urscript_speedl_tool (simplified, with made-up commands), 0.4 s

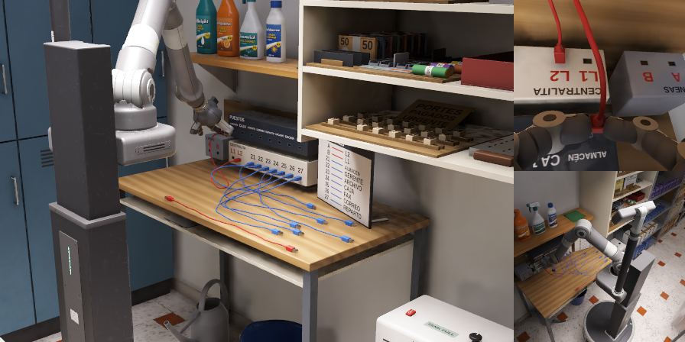R -136 578 2565, 39 70 60, -75 -13 64, 8, tips 0 -18 158, 30 99 175, 0 13 159, -30 100 174. Camera 1544, 0 27 96, 100 0 0

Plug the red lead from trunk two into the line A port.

speedl(in_tool([0.073, 0.143, 0.026, 0.08, -0.15, 0.00]), a=5)
rq_move(255)
set_thumb([0.000, 0.000, 0.000])
set_index([0.000, 0.000, 0.000])
set_middle([0.000, 0.000, 0.000])
set_ring([0.000, 0.000, 0.000])
